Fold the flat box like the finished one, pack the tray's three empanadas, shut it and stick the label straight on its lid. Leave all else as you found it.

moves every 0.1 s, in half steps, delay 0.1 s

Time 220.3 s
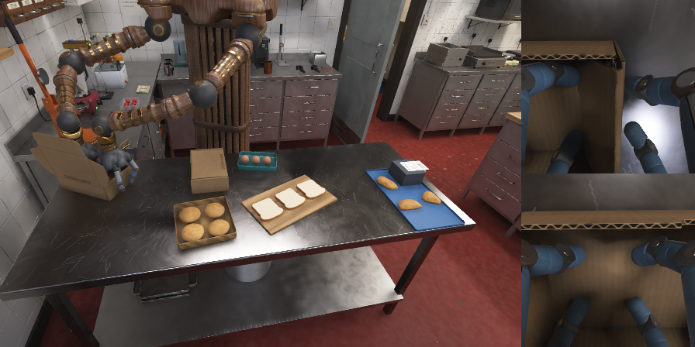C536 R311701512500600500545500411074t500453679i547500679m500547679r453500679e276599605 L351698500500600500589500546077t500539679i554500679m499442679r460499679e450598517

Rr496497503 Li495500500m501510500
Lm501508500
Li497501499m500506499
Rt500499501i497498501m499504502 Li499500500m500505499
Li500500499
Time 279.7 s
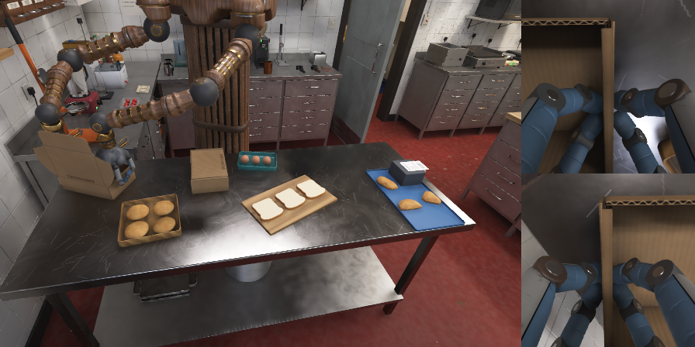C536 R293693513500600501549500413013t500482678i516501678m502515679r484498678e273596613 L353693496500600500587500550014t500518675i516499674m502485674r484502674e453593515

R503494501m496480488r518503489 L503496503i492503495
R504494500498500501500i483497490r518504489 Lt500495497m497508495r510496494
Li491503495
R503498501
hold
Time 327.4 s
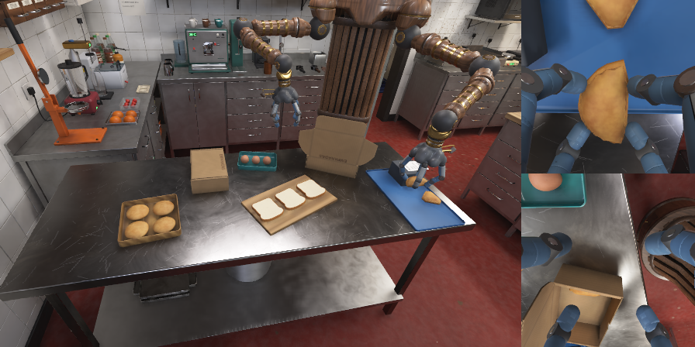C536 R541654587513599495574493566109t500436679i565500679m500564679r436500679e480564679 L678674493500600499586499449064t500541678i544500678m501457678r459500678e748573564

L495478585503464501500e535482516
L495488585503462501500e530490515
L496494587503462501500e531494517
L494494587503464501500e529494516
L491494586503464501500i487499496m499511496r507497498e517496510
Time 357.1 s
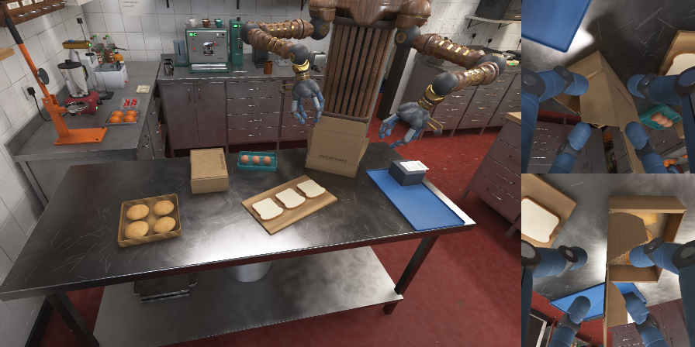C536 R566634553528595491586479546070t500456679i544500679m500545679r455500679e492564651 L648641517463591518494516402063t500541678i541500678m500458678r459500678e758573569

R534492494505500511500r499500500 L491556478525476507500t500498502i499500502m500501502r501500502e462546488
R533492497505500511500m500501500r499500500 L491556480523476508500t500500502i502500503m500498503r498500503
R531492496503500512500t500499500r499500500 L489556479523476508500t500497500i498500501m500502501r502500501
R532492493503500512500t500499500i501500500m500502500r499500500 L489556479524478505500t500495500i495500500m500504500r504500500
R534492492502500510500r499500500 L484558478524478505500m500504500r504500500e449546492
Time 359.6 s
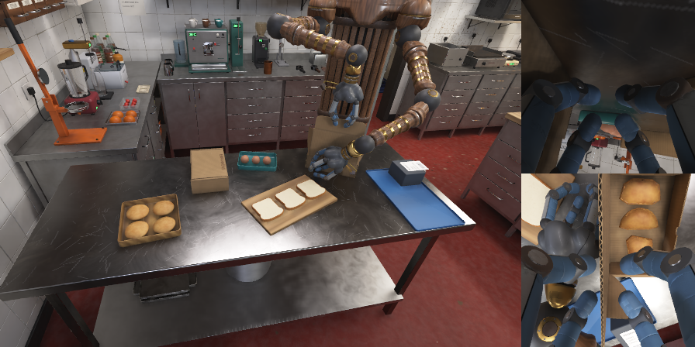C536 R599633543500600500589500545043t500468678i530500677m500530677r470500677e525549615 L577695535441573535527559424030t500525679i525500679m500475679r475500678e701613567

Rt500507498i490500497m500490497r510500497
R501498502t500513494i483500491m500482491r518500491
Rt500499501i502500502m500502502r498500502 L502498504
R500496504t500503499i496500499m500497499r504500499
Rt500489506i518500509m500518509r483500509
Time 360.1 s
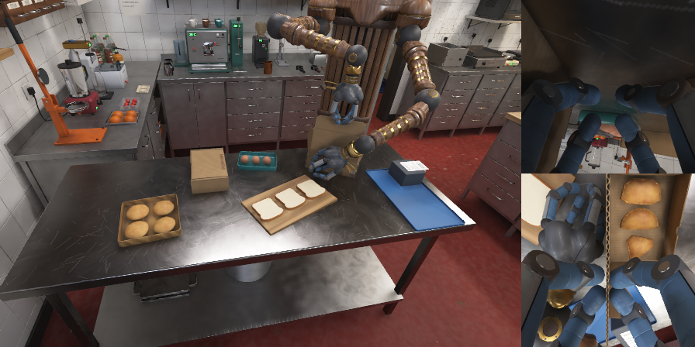C536 R599633542500600500589500545020t500478675i517500673m500518673r482500673e525549615 L577695535441573535527559424030t500525679i525500679m500475679r475500678e701613567

Ri512500505m500511505r489500505
R502498504i510500504
Rt500498501m500503501r497500501
hold
Rt500505500i495500500m500495500r505500500
hold
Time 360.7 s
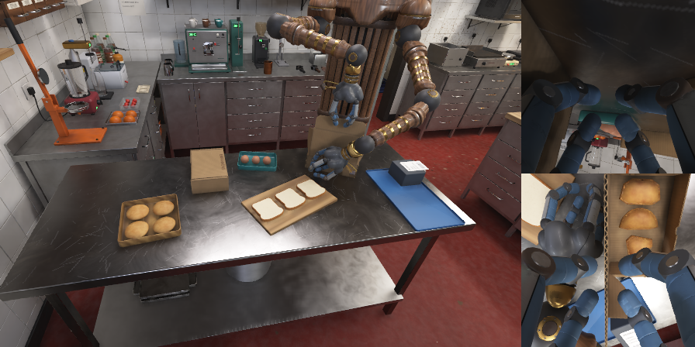C536 R599632543500600500589500545040t500470679i529500679m500530679r470500679e524549615 L577695535441573535527559424030t500525679i525500679m500475679r475500678e702613567

Rt500505500i495500500m500495500r506500500
Rt500505500i495500500m500495500r506500500
Rt500505500i495500500m500495500r506500500
Rt500505500i495500500m500495500r506500500
Rt500505500i495500500m500494500r506500500
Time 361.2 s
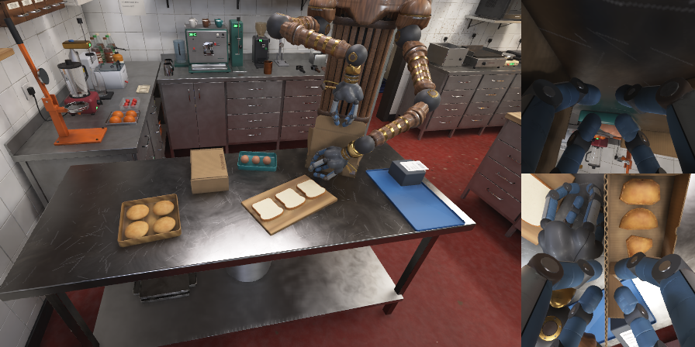C536 R599632543500600500589500545025t500478679i523500679m500523679r478500679e524549615 L577695535441573535527559424030t500525679i525500679m500475679r475500678e702613567

Rt500505500i495500500m500494500r506500500
Rt500505500i494500500m500494500r506500500
Rt500506499i494500499m500494499r507500499
Rt500506500i494500500m500494500r507500499
Rt500501499i498500499m500498499r503500498
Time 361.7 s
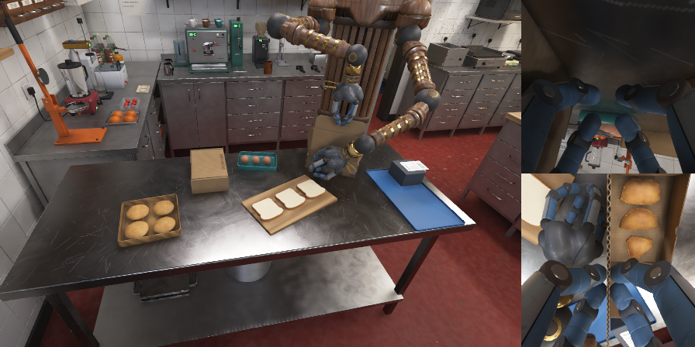C536 R599632543500600500589500545010t500486679i515500679m500515680r486500680e524549615 L577695535441573535527559424030t500525679i525500679m500475679r475500678e702613567

Rt500504497i492500495m500491495r509500495
Rt500509493i485499490m499485490r515500490
Rt500512493i482499489m499482489r519501488
hold
Ri484499491m499484490
hold
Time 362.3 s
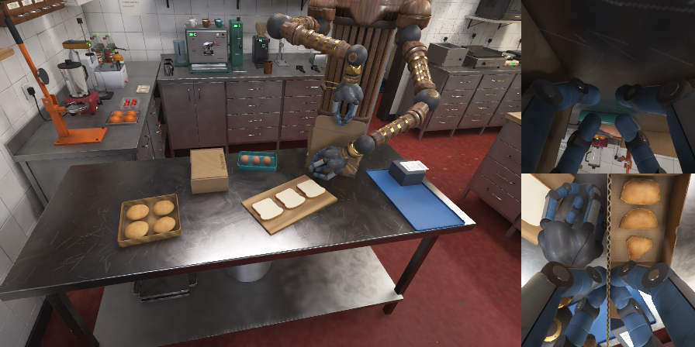C536 R599633543500600500589500545005t500488678i512501678m500512678r489499679e524549615 L577695535441573535527559424030t500525679i525500679m500475679r475500678e702613567

Ri485498491
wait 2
R501498506484500504500
R502500510470500511500
R504502514466500512500e488474514
R504504514465500510500e490476513
R504506516465500510500
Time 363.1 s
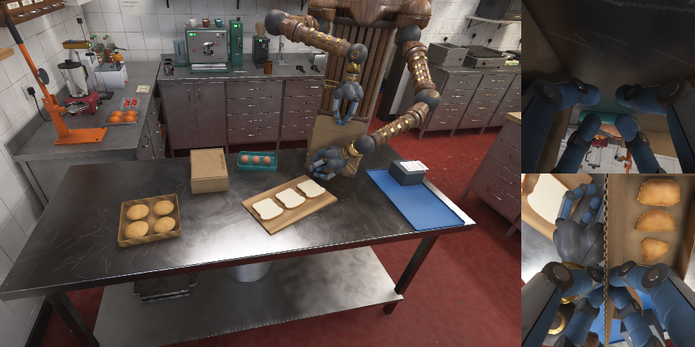C536 R599633543494598482589514544005t500488678i512501678m500512678r489499679e522544618 L577695535441573535527559424030t500525679i525500679m500475679r475500678e702613567

R506510519466500512500i485497491m498485491r517503489
R507512521464500513500
R506514524463500511500
R507520527465500510500
R508526529466500512500
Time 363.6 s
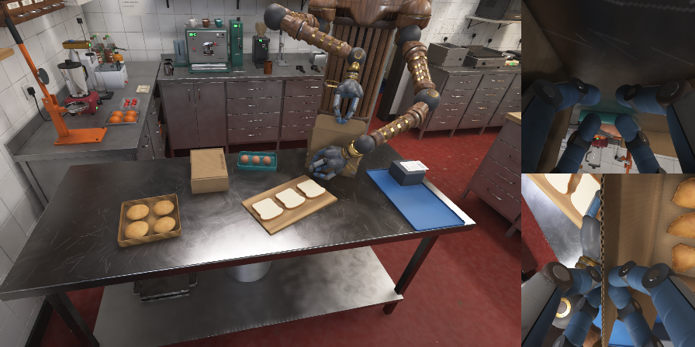C536 R600634547484585451586537535005t500487679i512501678m501512678r488498679e521541620 L577695535441573535527559424030t500525679i525500679m500475679r475500678e701613567

R508532529464500513500t500512493i486496492m497486492
R507536527464500513500
R507542527466502512500e537552465
R507548527468502512500e543558462
R505554522468500512500e548572464
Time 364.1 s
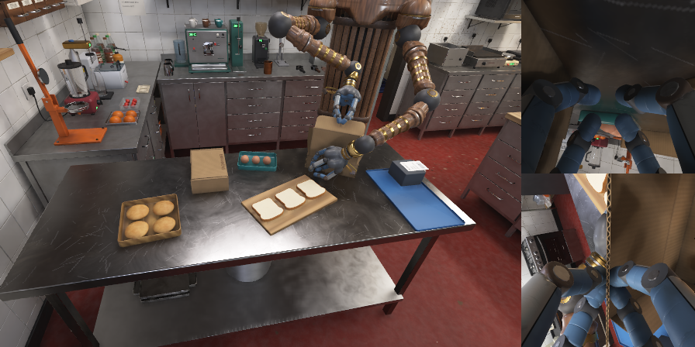C536 R603639554476562426581555520004t500488678i512500678m500511678r489499678e527549613 L577695535441573535527559424030t500525679i525500679m500475679r475500678e701613567

R503556518470500511500i485495491m496486491r517504490e545572468
R501540513483502507500
R501522506i483499489m498483489r518503489
hold
hold
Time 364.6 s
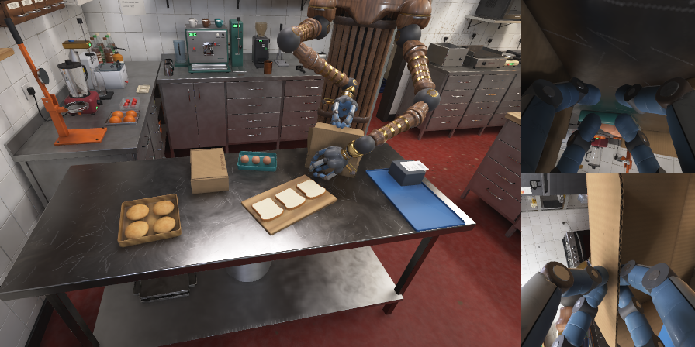C536 R604647557472542414577564506006t500487678i514502679m503513679r488497678e537562606 L577695535441573535527559424030t500525679i525500679m500475679r475500678e701613567

R496512502506500499500
Rt500511494r518503490
R499520507t500506496i488498492m497488492r512503493
R501528513510502498500t500501499i495498497m497496497r503503498
R502530514t500491500i506498499m497507499r491503500
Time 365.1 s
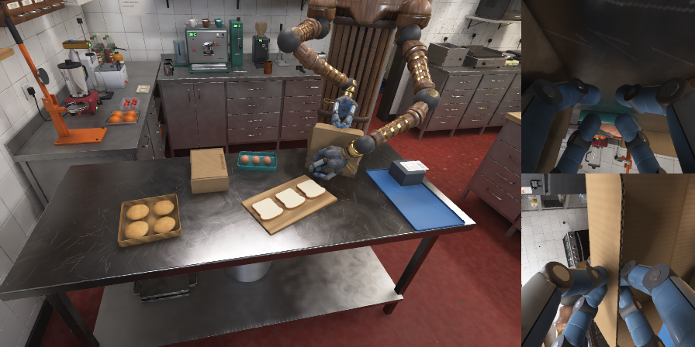C536 R604647558472541413577564506007t500487678i515502679m503514679r488497678e537563606 L577695535441573535527559424030t500525679i525500679m500475679r475500678e701613567

R500532515512500497500t500496501i501497499m496502499r495504501
R498534510517500495500t500491502i505496498m495507499r488505502
R494530502521500493500t500488501i509496498m494510498r485506501
R494524502517500495500t500482499i513495496m493514497r478507500
Rt500480499i516495496m495516497r476506499
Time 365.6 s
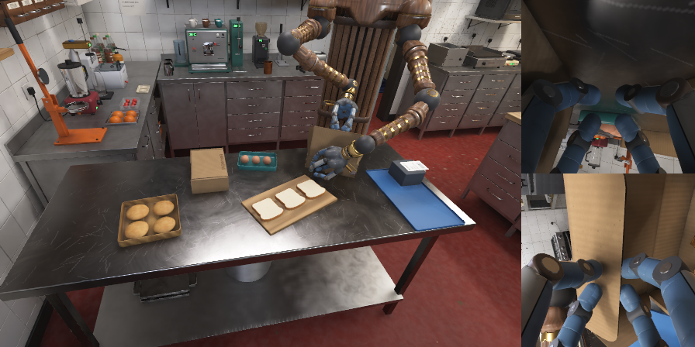C536 R606653560473549417578562511032t500475679i527502680m502526680r477497679e536565607 L577695535441573535527559424030t500525679i525500679m500475679r475500678e701613567

Rt500486499i510500500m500510500r481505499
Rt500498500i504502501m502503501r487504499
Rt500505501i499502502r493503501
Rt500503499i497501499m501496499r498500499
Rt500515494i480500492m501480492r522497494
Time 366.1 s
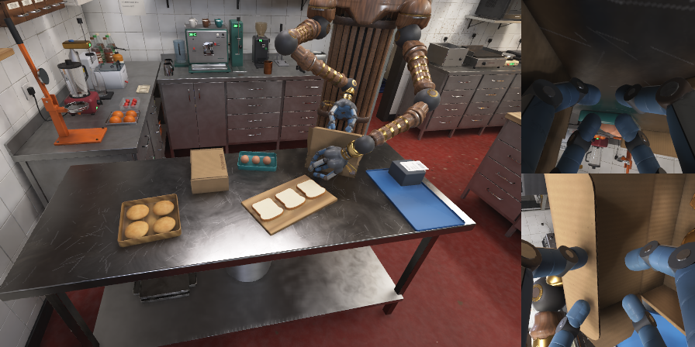C536 R605654561474552419579560513062t500457679i539500678m499538678r452503677e535565608 L577695535441573535527559424030t500525679i525500679m500475679r475500678e701613567

Rt500525488i466500483m500466483r538497485
Rt500527487i466500481m500467481r539498483
Rt500518492i480500489m500480489r524499490
Rt500482510i527501514m501527514r481500512
R499500503t500474513m502530515 L504496498
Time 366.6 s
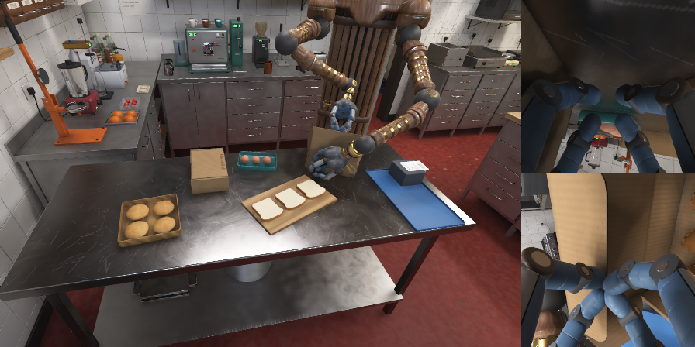C536 R605654560474553419579560513005t500483667i509498664m498508664r486499664e535565608 L577695535441573535527559424030t500525679i525500679m500475679r475500678e701613567

R500476504t500465512i532502512m501532512r472501512 L525484472
R501450508t500482506i511500504m500511504r489500505 L554468442t500502500i503500500m500498500r497500501
R504446514504500500500t500495500i508500501m500508501r488500503e490458507 L574460438503500501500t500505500i505500500m500495500r495500501e523480488
R506456519508502499500t500506497m500503500r492501501e490460507 L585460449t500502500i502500500m500498500r498500500e535480490
R508462523509502496500t500502497i508500500m500508500r486501501 L592462456503502503500t500506500i506500500m500494500r494500500e541484494
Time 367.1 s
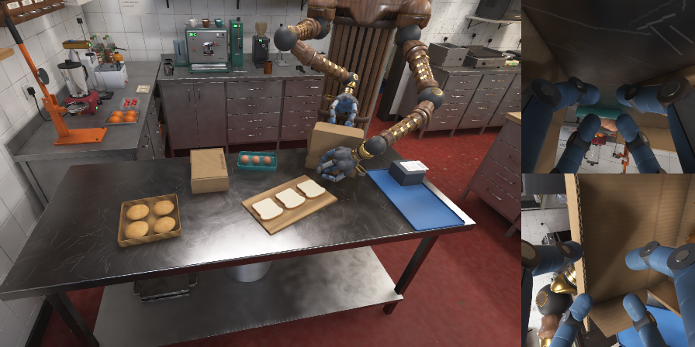C536 R605646562474554420579560515070t500450682i540500679m500539679r461500679e533559609 L587690525441572536527560424034t500527679i527500679m500473679r473500679e706610565

R508466523509500496500t500504498i502500499m500502500r497500500 L595462462t500502500i502500500m500498500r498500500e540486496
R506468524510500498500t500497499i506500499m500506500r496500499 L593464463503502503500t500507500i507500500m500493500r493500500e536486498
R499468524512500497500t500499500i503500500m500503500r502500499 L590464466503504503500t500502500i502500500m500498500r498500500e530484498
R474472522517494493500t500494500i506500500m500506500r497500499 L588464471501510502500t500507500i507500500m500493500r493500500e520482496
R447476518519488488500t500498500i503500500m500503500r499500500 L582462478499516503500t500502500i502500500m500497500r498500500e508480494
